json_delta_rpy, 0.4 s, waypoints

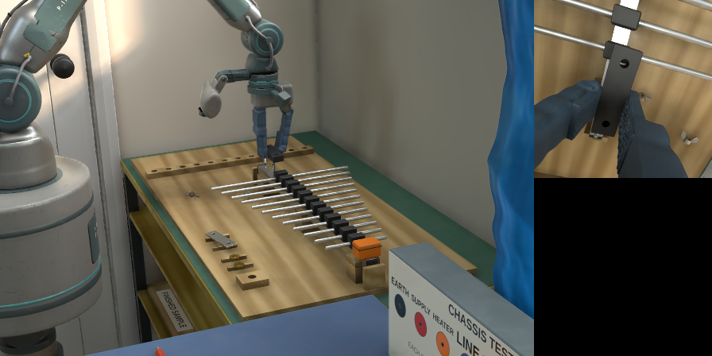R 550 59 120, -2 0 -100, -100 -10 2, 22. Base. Camera 177 -1748 707, 19 92 -33, 97 -22 -5

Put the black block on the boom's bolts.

{"arm": {"position": {"x": 5.8, "y": -0.6, "z": -7.5}, "rotation": {"roll": 0.2, "pitch": -0.4, "yaw": 2.0}, "grip": 0.13}, "base": {"forward": 0.1, "left": 0.1, "turn_left": 0.0}}
